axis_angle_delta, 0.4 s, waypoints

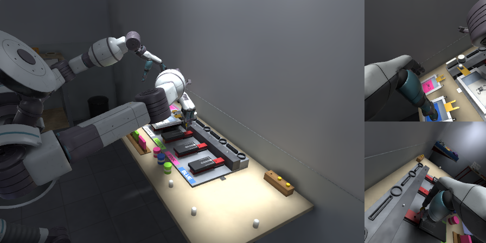R 855 93 969, 0 -1 -100, -1 -100 1, 3, tips 22 41 154, 25 72 155, 9 55 78. L 824 433 1123, 0 0 -100, -100 0 0, 119, tips 22 14 152, 30 -130 154, 6 -130 154. Base. Camera 189 -933 1616, 47 75 -46, 86 -51 4

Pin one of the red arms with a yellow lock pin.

right position: 0.1 0.6 -0.6; rotation: -0.98 -0.13 -0.13 3.0; gripper: 0.0; thumb: 0.0 0.8 -0.2; index: 0.1 -0.8 -0.3; middle: 0.0 0.0 0.0
left position: 0.0 0.0 0.1; rotation: 0.07 0.94 0.32 0.3
